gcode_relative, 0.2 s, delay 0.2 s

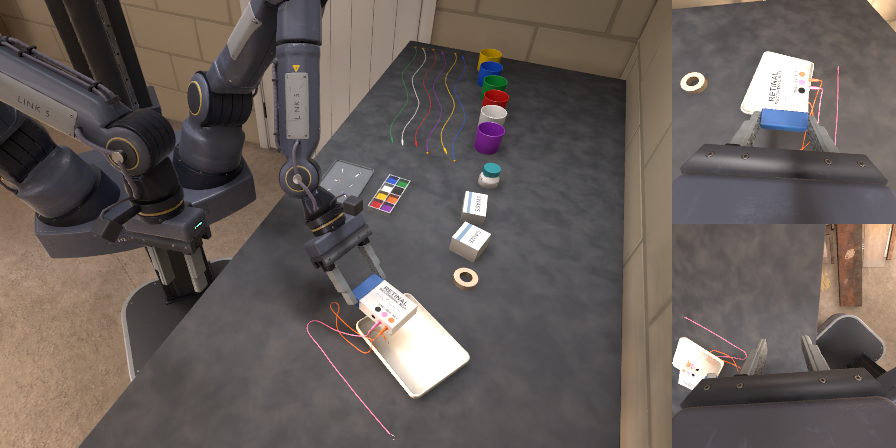R 472 30 178, 22 -3 -97, -69 -72 -13, 50. L 535 315 79, 66 24 -71, 35 -94 0, 65. Camera 962 64 728, -64 29 -71, 41 91 0

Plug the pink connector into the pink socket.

T1 G91 G1 X0.3 Y0.1 Z-0.1
T2 G91 G1 X25.5 Y15.4 Z-10.4 A-0.4 B-0.1 C-3.3 S55.0
